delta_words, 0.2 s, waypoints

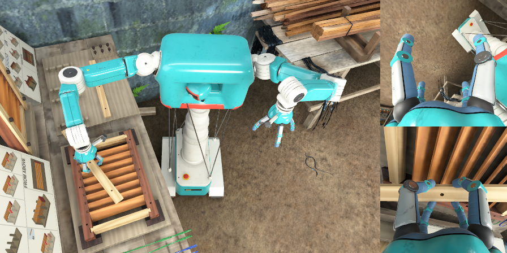R -352 1134 613, 0 100 1, -7 1 -100, 49, tips 0 -30 123, 31 0 123, 0 32 122, -32 0 123. L 373 910 662, 0 100 0, -100 0 -2, 126, tips 0 73 123, 73 0 123, 0 -73 123, -73 0 123. Base. Camera 1253, 5 81 58, 100 -6 0

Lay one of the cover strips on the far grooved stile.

R right 0 close 15t500512496i485502495m500485496r516502495 L right 0 B500500500
